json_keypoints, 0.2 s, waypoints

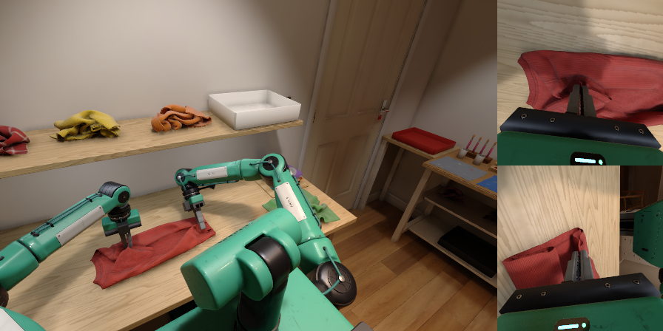R 566 -121 36, -70 1 -72, -72 3 70, 3. L 609 143 44, -10 0 -100, -6 -100 1, 3. Base. Camera -118 170 757, 70 -51 -51, -56 -83 7
{"right": {"points": [649.4, -122.1, 122.3, 574.1, -121.3, 28.1, 557.3, -120.7, 44.4]}, "left": {"points": [620.7, 143.4, 163.6, 608.5, 131.6, 44.2, 609.9, 155.1, 44.1]}, "base": [0.0, 0.0, 0.000]}

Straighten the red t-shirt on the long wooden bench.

{"right": {"points": [649.2, -124.6, 121.6, 573.9, -123.6, 27.3, 555.6, -123.0, 45.5]}, "left": {"points": [630.0, 148.3, 166.1, 614.2, 134.9, 47.2, 614.0, 160.5, 47.1]}, "base": [0.0, 0.2, 0.000]}
